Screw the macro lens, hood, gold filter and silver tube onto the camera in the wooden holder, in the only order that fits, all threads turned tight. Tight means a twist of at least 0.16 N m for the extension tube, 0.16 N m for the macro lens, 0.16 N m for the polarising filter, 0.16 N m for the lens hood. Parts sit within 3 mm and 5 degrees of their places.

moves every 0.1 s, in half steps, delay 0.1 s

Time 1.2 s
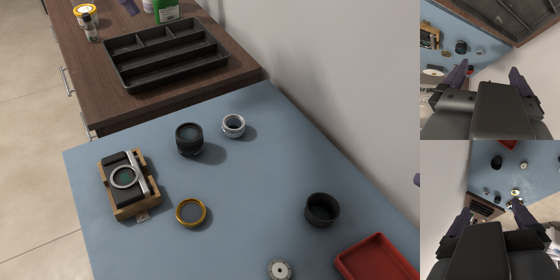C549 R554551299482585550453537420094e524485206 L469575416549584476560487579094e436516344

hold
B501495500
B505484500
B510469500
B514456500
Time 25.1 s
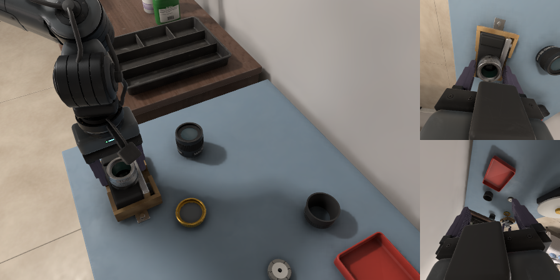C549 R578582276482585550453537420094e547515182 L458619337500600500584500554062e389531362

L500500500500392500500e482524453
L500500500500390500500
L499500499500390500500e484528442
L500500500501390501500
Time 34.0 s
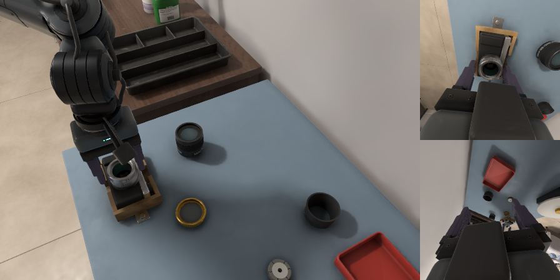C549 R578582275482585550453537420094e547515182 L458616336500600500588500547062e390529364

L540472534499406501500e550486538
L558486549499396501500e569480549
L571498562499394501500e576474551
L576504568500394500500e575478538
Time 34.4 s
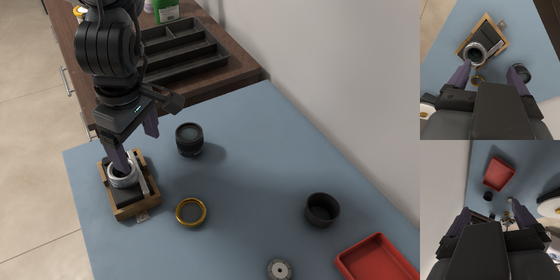C549 R578582275482585550453537420094e547515182 L468611345500600500536500593082e400526372

L575506566500394500500e567486524
L568506556500394500500e558492515
L558504549500400500500e547500504
L541502535500420500500e531502500
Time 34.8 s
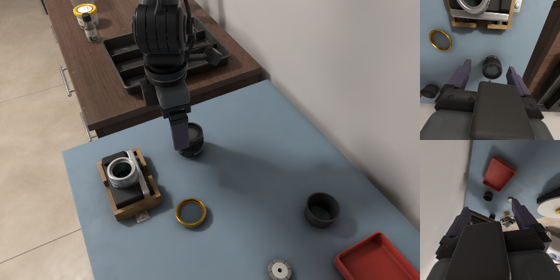C549 R578582276482585550453537420094e548515182 L484612359500600500458500591082e415522379

L524502521500444500500e521496504
L510502507500472500500e511494506
hold
hold
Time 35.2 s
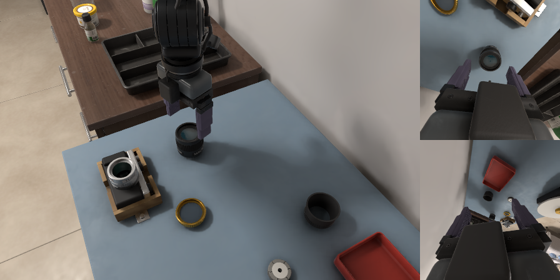C549 R578582276482585550453537420094e547515182 L488613363500600499429501571082e420522379

hold
hold
L500512500501500499494
L500526500
L499532499501500501500
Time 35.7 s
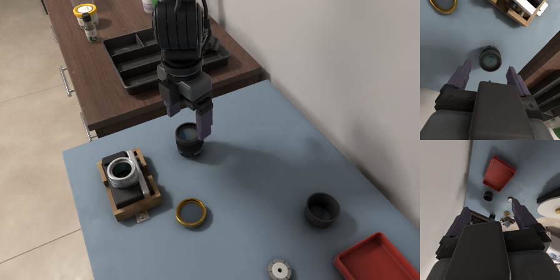C549 R578582276482585550453537420094e547515182 L488614363501600500429500571082e420522379

L499530501
L499530501
L499530499
L499524499
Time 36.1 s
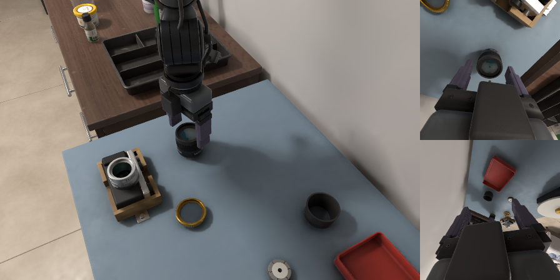C549 R578582276482585550453537420094e548515182 L488621363500600500429500571076e421524377

L500516500
hold
L500502500
hold
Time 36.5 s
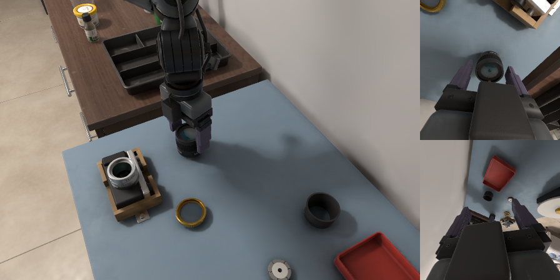C549 R578582276482585550453537420094e547515182 L488624363500600501429500571076e421526376

hold
L500500500500500500460
L500500500500500500460
L500500500500500500460
hold
L500500500500500500460
L500500500500500500460
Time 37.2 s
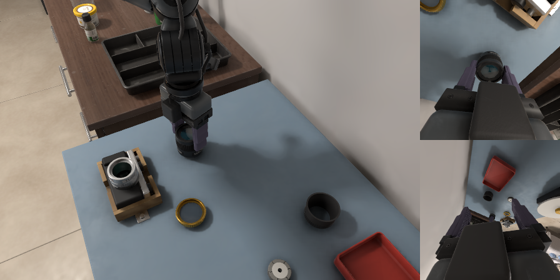C549 R578582275482585550453537420094e547515182 L488624363500600501429500571058e421526376

L500496500500496500490
L500484500500476500490
L500466500500452500490
L496440496500434500500
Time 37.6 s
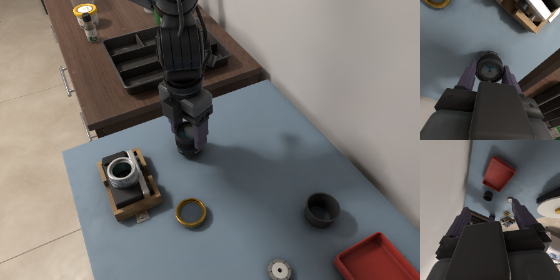C549 R578582275482585550453537420094e547515182 L488622362500600500421500561057e420526376

L487420490499422499500e486470523
L470424476500418500500e487448538
L453438462499416501500e487440541
L442456448499416501500e485444535
